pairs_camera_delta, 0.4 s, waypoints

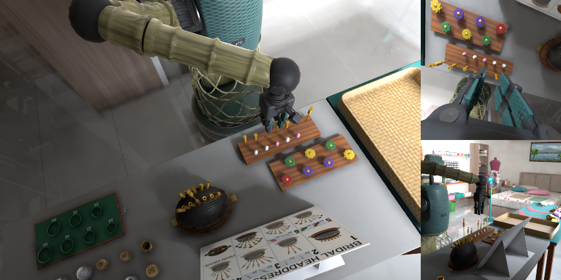R 192 -57 864, 11 40 91, -93 36 -5, 28. Base. Camera 1001, -13 -42 -90

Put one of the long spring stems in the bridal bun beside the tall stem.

position x=+43 y=-16 z=+52 rotation rx=+0.6 ry=+0.4 rz=-0.2 | base forward=+0 left=+0 turn_left=+0.0
